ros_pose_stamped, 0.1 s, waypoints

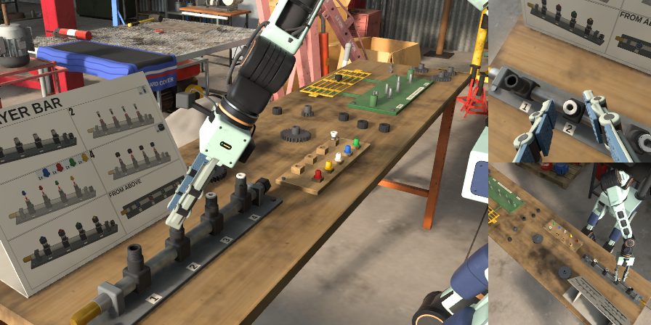R 500 373 114, 40 32 -86, 61 -79 -1, 40. Base. Camera 15 924 528, 49 -77 -41, -84 -54 1
pose: {position: {x: 0.4998, y: 0.3726, z: 0.1139}, orientation: {x: -0.912, y: -0.312, z: -0.250, w: 0.089}}
gripper: {position: 0.0399}
base: {forward: 0.0000, left: 0.0000, turn_left: 0.000}

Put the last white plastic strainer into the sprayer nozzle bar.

pose: {position: {x: 0.4992, y: 0.3389, z: 0.1328}, orientation: {x: -0.914, y: -0.310, z: -0.247, w: 0.091}}
base: {forward: 0.0000, left: 0.0005, turn_left: -0.001}
